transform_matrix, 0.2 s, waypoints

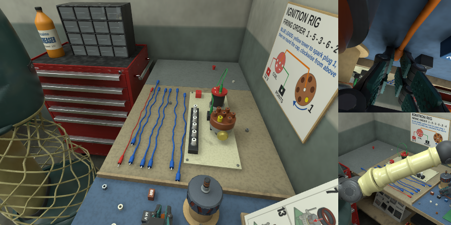R 551 -682 30, 35 66 -67, -88 47 0, 13. Base. Camera 506 -868 520, 27 74 -61, 94 -35 -1
matrix: -0.314 -0.883 0.349 0.551 -0.588 0.470 0.658 -0.682 -0.745 0.001 -0.667 0.030; gripper: 0.013
base: 0.000 0.000 0.000

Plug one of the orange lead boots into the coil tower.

matrix: -0.321 -0.881 0.347 0.558 -0.592 0.473 0.653 -0.677 -0.739 0.004 -0.673 0.080; gripper: 0.000
